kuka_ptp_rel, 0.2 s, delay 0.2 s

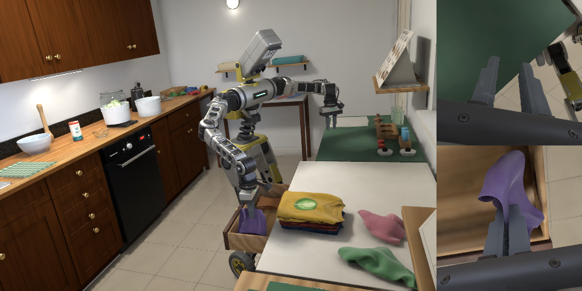R joints 72 59 -91 51 93 -71 -35, 478 -527 828, 0 0 -100, 45 -89 0, 3. L joints 66 61 -65 120 81 -99 20, 377 250 953, 0 0 -100, -59 -81 0, 24. Torso joints 427. Base. Camera 1298 -1323 1501, -73 61 -31, 66 73 -14

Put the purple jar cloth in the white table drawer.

R: PTP_REL {A1 -0.09, A2 0.04, A3 0.00, A4 -0.01, A5 0.04, A6 0.09, A7 -0.05}
R: GRIP(0.0)
